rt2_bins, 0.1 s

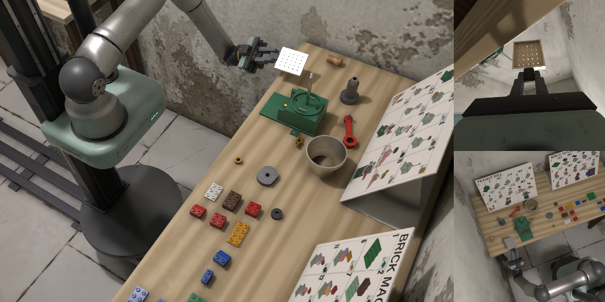R 369 451 848, 84 -20 51, -6 89 46, 21. Camera 787 -477 1765, -32 48 -82, 86 51 -3

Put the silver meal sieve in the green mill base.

0 127 123 133 156 129 126 254
